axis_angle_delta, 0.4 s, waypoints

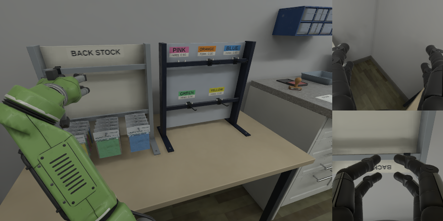R 619 245 358, 98 20 -9, -20 98 0, 22, tips 18 -19 147, 18 19 147, -18 19 147, -18 -19 146. L 325 587 371, 52 83 -20, 85 -48 21, 126, tips 18 74 147, 18 -74 147, -18 -74 147, -18 74 147. Base. Head -5 27. Camera 123 -5 506, 89 -8 -46, -9 -100 0

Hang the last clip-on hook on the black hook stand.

right position: -1.1 6.1 -0.1; rotation: 0.31 -0.52 0.80 0.3; gripper: 2.1; thumb: 0.0 0.0 0.0; index: 0.0 0.0 0.0; middle: 0.0 0.0 0.0; ring: 0.0 0.0 0.0
left position: 0.0 0.0 0.0
base: 0.0 0.0 0.0
head: -0.1 0.1
